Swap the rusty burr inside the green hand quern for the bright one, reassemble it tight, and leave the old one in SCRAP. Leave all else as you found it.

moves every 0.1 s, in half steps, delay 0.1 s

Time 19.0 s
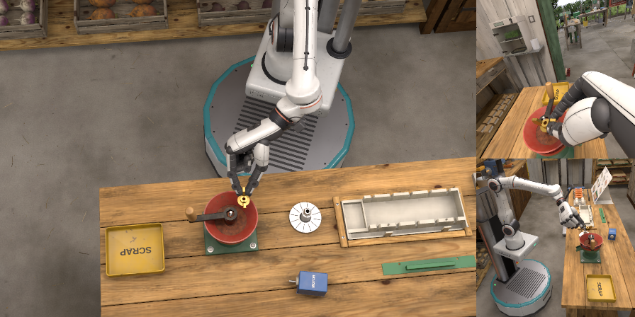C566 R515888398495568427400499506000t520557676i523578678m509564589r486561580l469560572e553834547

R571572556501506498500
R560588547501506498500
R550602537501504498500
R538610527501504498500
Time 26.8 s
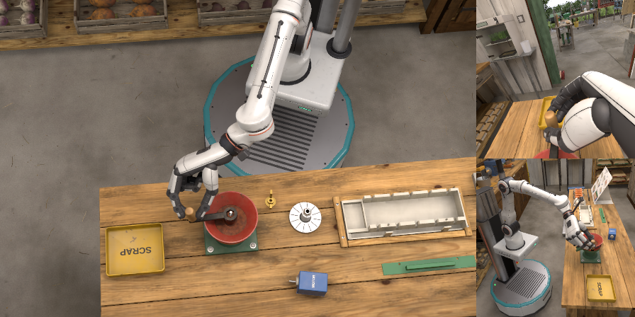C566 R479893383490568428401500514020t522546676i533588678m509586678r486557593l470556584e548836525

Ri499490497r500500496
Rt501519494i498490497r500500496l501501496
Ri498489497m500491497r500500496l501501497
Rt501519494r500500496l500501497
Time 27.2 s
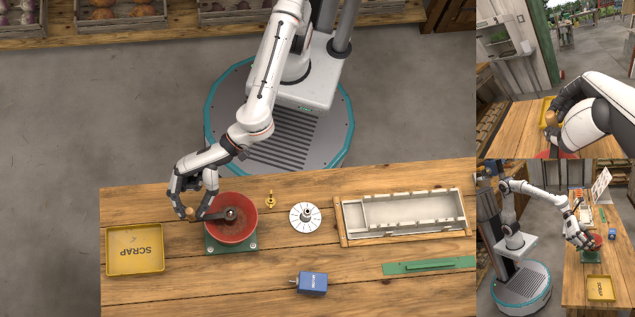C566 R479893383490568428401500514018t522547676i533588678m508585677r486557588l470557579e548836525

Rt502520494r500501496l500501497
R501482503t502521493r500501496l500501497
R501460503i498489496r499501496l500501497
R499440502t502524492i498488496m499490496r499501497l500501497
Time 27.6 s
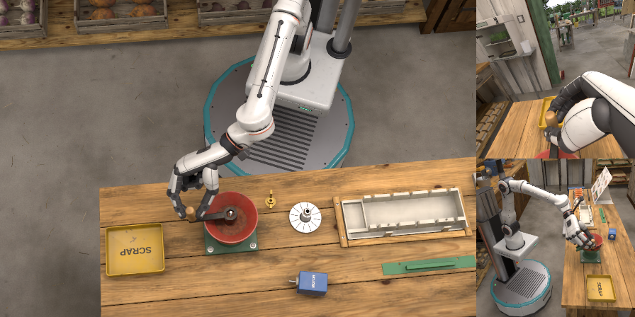C566 R479890383490568428401500514018t521546676i533586677m509584677r486558583l470558575e548836526

R498432503t504528490m499489495r499501497
R489434514r500502498
R482448531499500502500l500500499
R465472556499502502500r500502499
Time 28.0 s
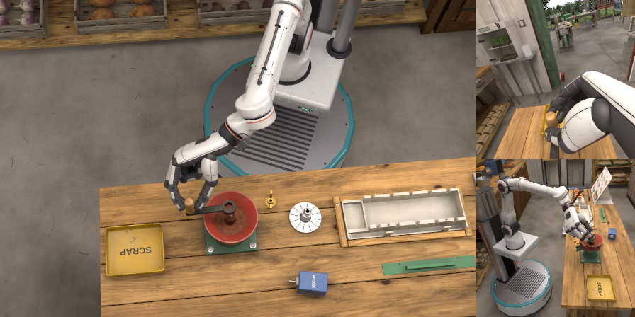C566 R478879384490569428401500514017t520547676i533586677m508584677r486560580l469559573e548835527

R451498578501504503500
R445528586501506503500
R448556581500508504500
R458582563500508504500
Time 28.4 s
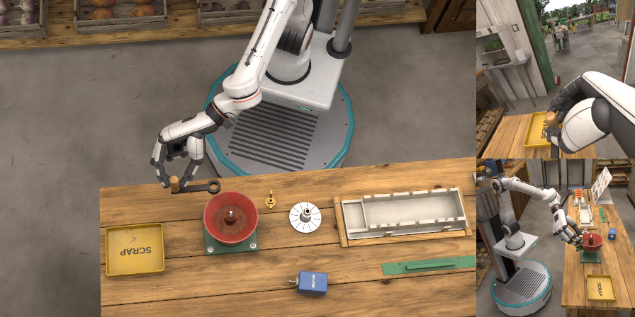C566 R466883402485568428402497518017t520547676i533586677m508584677r486561579l469559572e551834539

R471600545502508504500
R483612529502508504500
R490614517502508504500
R495608509502508504500t506527490i498488496
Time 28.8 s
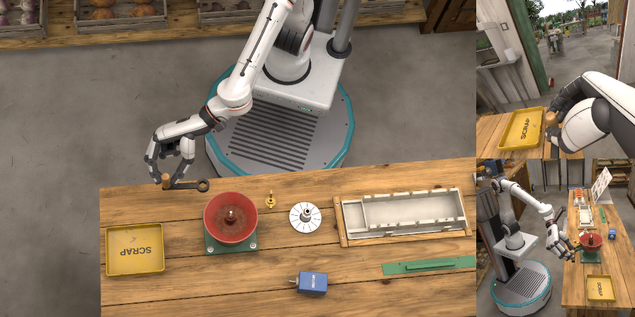C566 R461903409480568430403494522017t520547676i533586677m508584677r486561579l469559572e551834539

R500596504
R501576503500504500500
R501552503
R501534503
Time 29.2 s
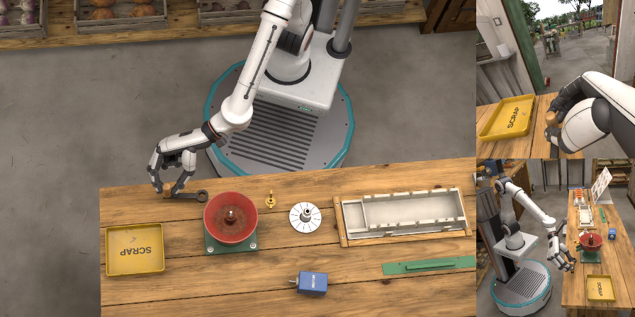C566 R460922409477568431403492525017t521547676i534586677m508584677r486561579l469559572e547835531

R501522503
R501514503
hold
hold
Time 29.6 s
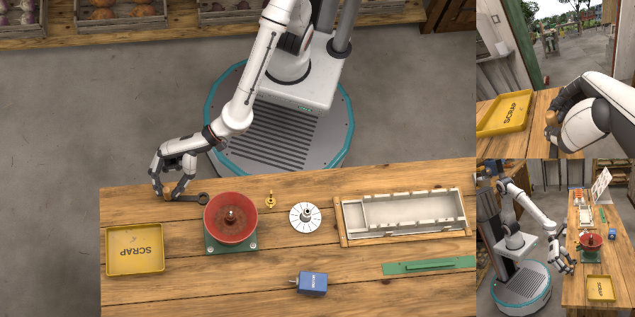C566 R460927410477568431404493525017t522548676i534587678m508584677r486561579l469559572e546835528

Rt502517495i498491497m500493497
R500502500t500504499i500498499m500498499
Rt500499500i500501500m500501500
R501500503t500499500i500501500m500501500
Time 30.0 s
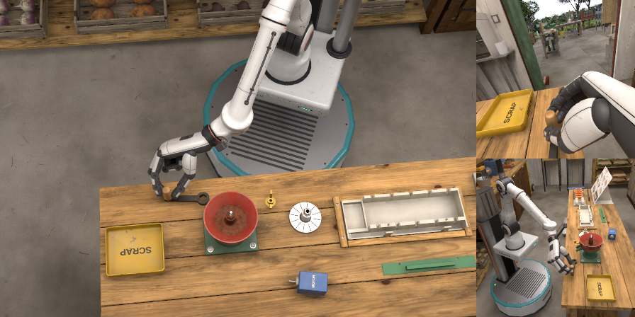C566 R460927410477568431404493525019t523547676i534589678m508585677r486561579l469559572e546835528

R501498503t500498500i500501500m500502500
R501492503t500498500i500502500m500502500
R503474511t499493500i500506500m500508500r500499502l500499502
R508452521502500501500r500496505l501496504
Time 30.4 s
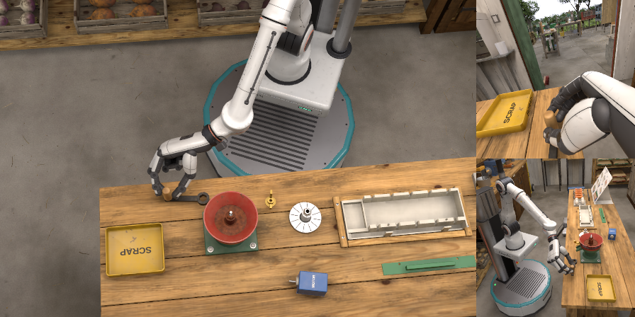C566 R461925410477568431404493525027t522542676i534593678m508589677r486560580l468559573e547835530

R523430528508498507500i500503500m500505501r500498508l501499506
R541416524515496514500m500502501r500499505l501499504
R567412512523494520500r500500503l500501505
R593420497527492525500t500499501r500500503
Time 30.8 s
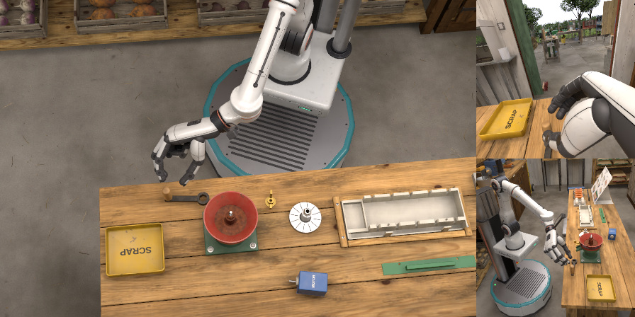C566 R467911415473572436404484523035t522538676i534596678m508595678r486558587l469557578e551834539

R609432481529492529500r500500503l501500502
R616446469533490531500r500500503l501500502
R622460458536490530500r500500503
R622470454534490529500r500500503l500499502
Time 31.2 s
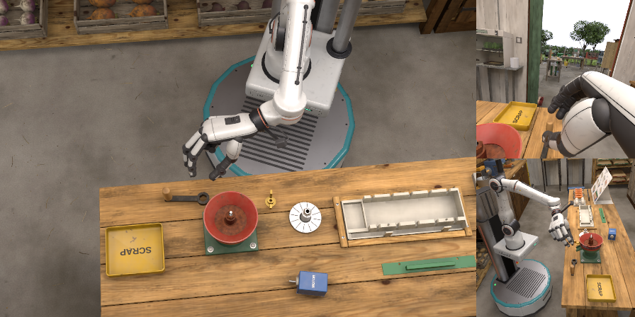C566 R492897411457578453410456509036t522537677i534596678m508595678r486558591l469557583e553834541

R623476449533490531500
R619484447533490531500
R620494443532490528500l501499501
R612504441527490525500
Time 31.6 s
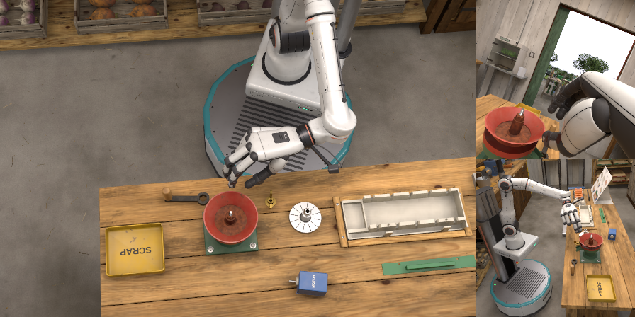C566 R518893401442576469423437491036t522537677i534596678m508595678r486558593l469556584e557836525

R585516446521492519500
R555526454515494514500
R516530470509496508500
R490528482
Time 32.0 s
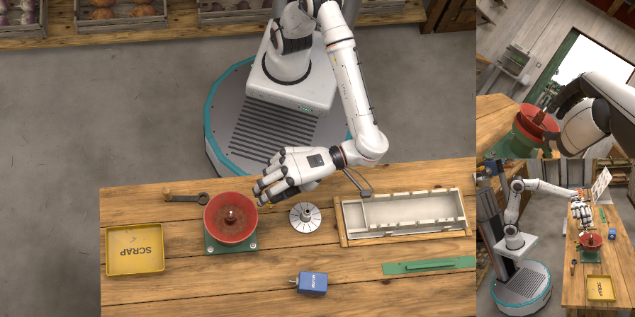C566 R530896392435572476430431480037t522537677i534596678m508595678r486558593l470555585e562839513

R485516494500496500500
hold
hold
hold
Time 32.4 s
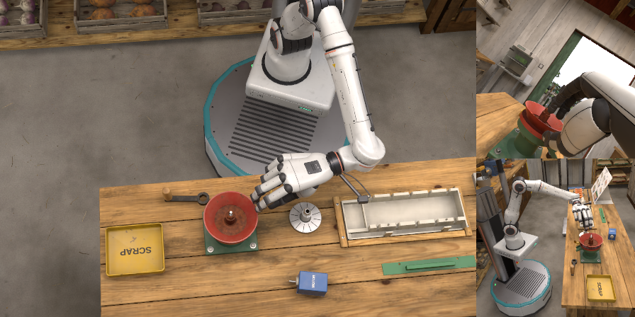C566 R528899391435572476431431479037t522537677i534596678m508595678r486558593l470555585e563840510

R487512499t500504500i500497500m500497500
R474524496t500509500i500491500m500491500
R471528494t500503499i499498499m500499499
R477522496t501512497i499494498m500495498r500500498l500501498
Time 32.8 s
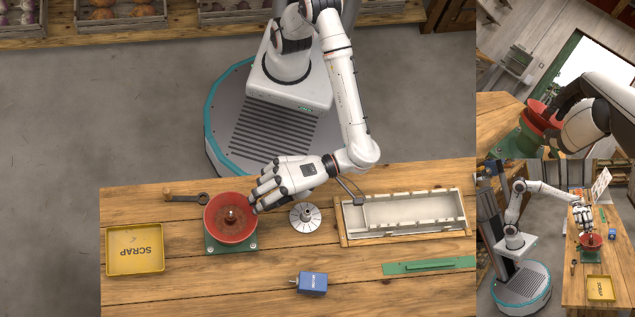C566 R524904390435572476431431479024t522544677i534590678m508589678r486558593l470555585e562841509

R481518496t500504500i500495500m500495500r500500501l500501500
R485514498t499501501i500498501m500497501l500500501
R491506499t499499501i500498501m500497501
Rt500506498i499497499m500497499r500500499l501500499
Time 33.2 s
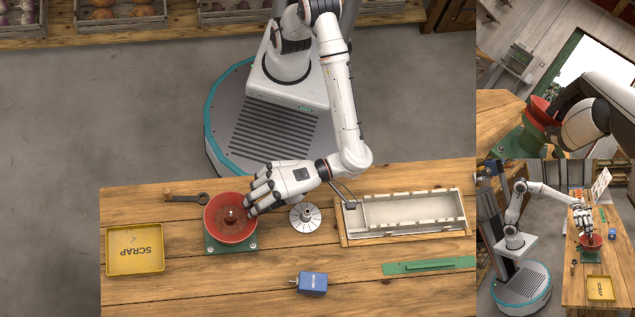C566 R521907388435572476431431479017t521547677i534586678m508586678r486557594l470555585e561841507

Rt501516495i499492498m500492497r500500496l501500496
Rt500501500i500499500m500499500r499500500l501500500
Rt500501500i500499500m500498500r500500499l500500499
Rt499491503i501503501m500503501r500500502l500500502
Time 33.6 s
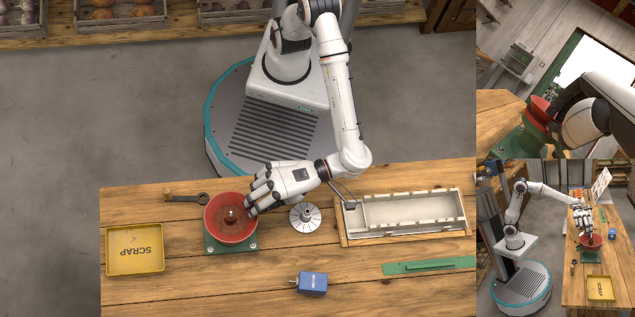C566 R521907388435572476431431479006t522555675i533582677m509582677r486557592l470556583e561841507

Rt500499502i501498501m500497501
hold
Rt500505500i500495500m500495500
Rt500505500m500500499
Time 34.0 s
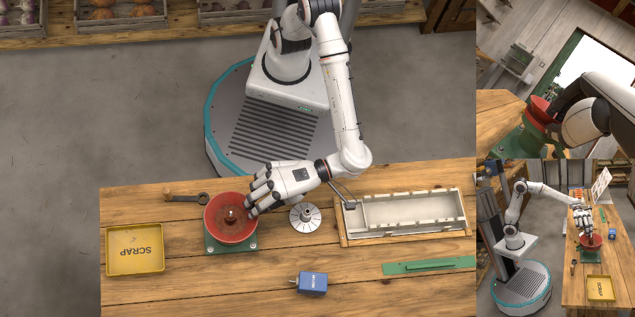C566 R521907388435572476431431479007t521553677i534581678m509580679r486557594l470555584e561841507

Rt500505500i500499499
Rt500505498i499496498m500496498
Rt501514494i498491497m500490496r500500497l500501497
Rt503524490i497486495m499485494r500500496l501500496
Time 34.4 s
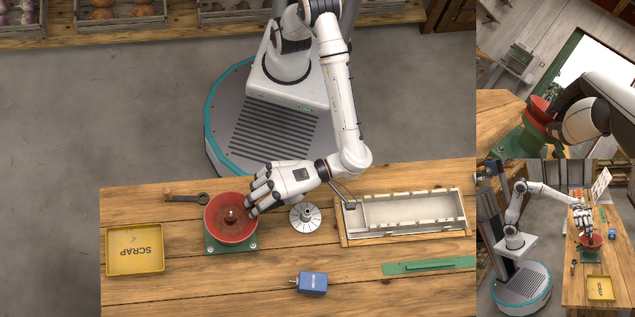C566 R522907388435572476431431479003t521556677i534580678m509580678r486557594l470556584e561841507

Rt503527489i497485495r500500496l501501496
Rt503523491m499487494r500500496l501501496
Rr500500496
Rr500501496l500501497
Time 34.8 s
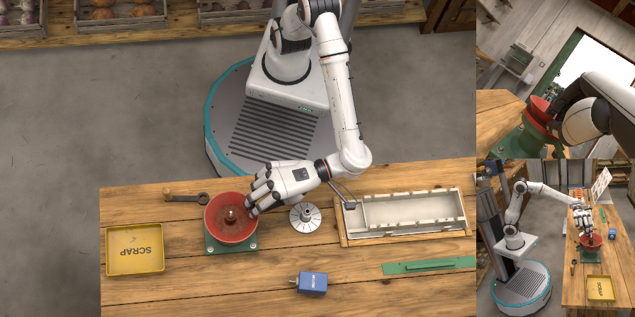C566 R521907388435572476431431479000t522559675i534578678m509578677r486557588l470557579e561841507

Rr500501496l500501497
R501488503
R501466503r499501496l500501497
R501444503
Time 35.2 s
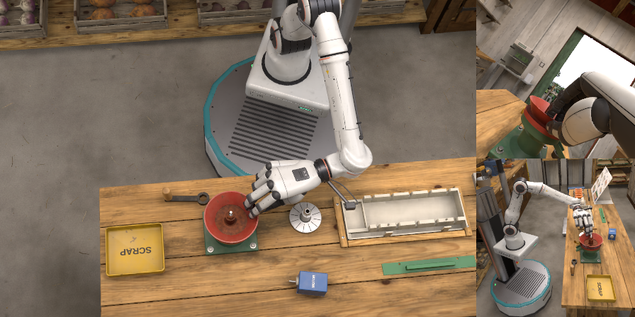C566 R521905388435572476431431479000t522559675i534578678m509578678r486558583l469558575e561841508

R502428504
R508420502m498486493r500502498l500501499
R503424499
R494432483498496503500
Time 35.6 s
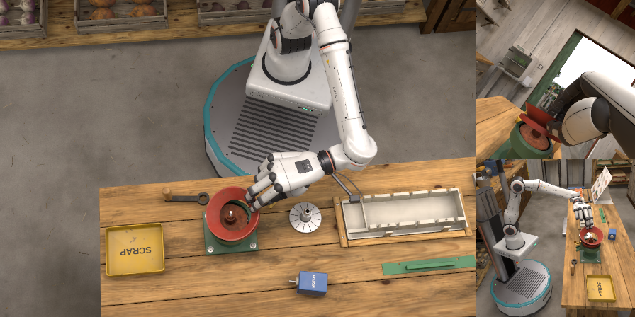C566 R522890388435572476431431478000t522559675i534578678m508579678r486560580l469560573e560839512

R486436457497490505500
R482448429497486505500
R481462407495482504500
R486486394495478504500
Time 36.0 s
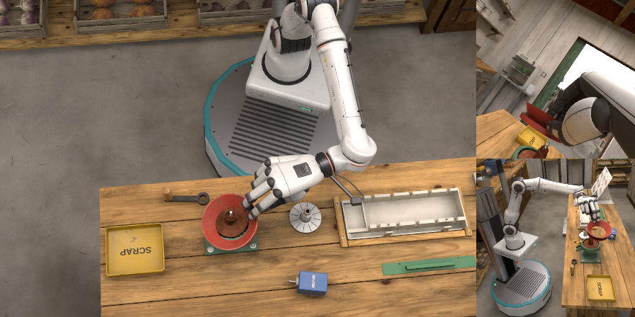C566 R519880376436571471434429474000t521559675i534578678m508579679r486560580l469560573e560840509

R494510392495476504500
R507542406496474502500
R519570425496472502500
R527592454497474501500i497486494m500485492r499501499
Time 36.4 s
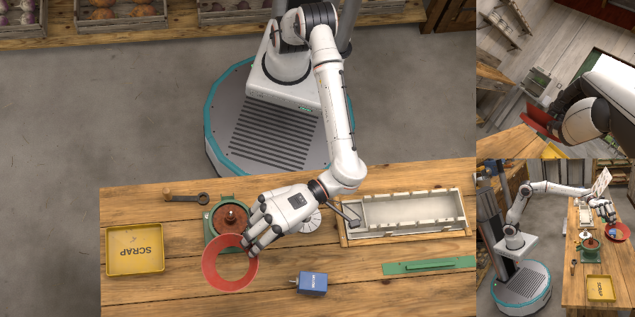C566 R520887352442570459441429462000t521559675i534578678m508579679r486560580l469560573e559847496

R531604479498476499500
R531612495499476497500
R528612507502478497500
R519598511502484497500
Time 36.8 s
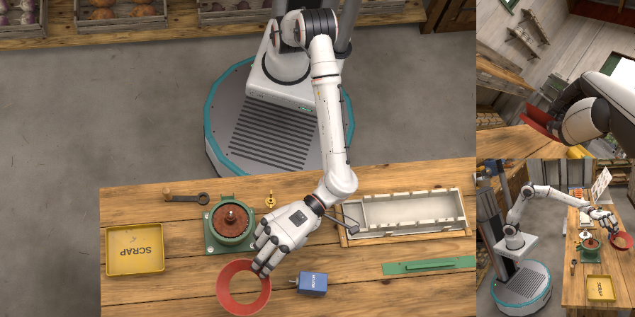C566 R527910348450571450448429452000t522559675i534578678m509579678r485561579l469560573e560848494

R510580511502490497500
R503560506
R500548504501498498500
R498538503
